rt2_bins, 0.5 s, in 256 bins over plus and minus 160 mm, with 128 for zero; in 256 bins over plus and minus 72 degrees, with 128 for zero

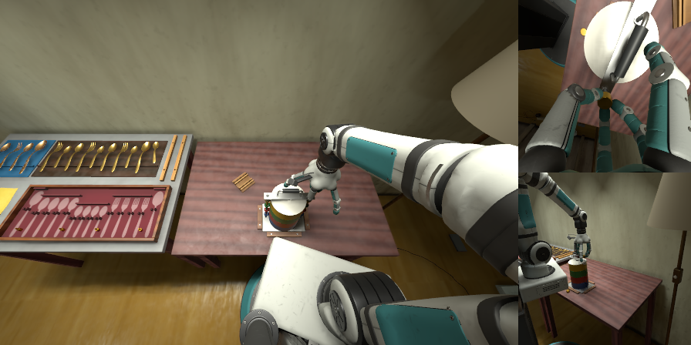R 352 131 265, 0 0 -100, 97 -25 0, 19, tips 0 -18 147, 89 -29 145, 10 14 147, -10 14 146, -89 -29 145. Base. Camera 7 210 847, 51 17 -84, 32 -95 0

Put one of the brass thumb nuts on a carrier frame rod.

0 128 128 113 124 124 128 248 128 128 128 128 128 128 128 128 128 128 128 128 128 128 128 128 128 128
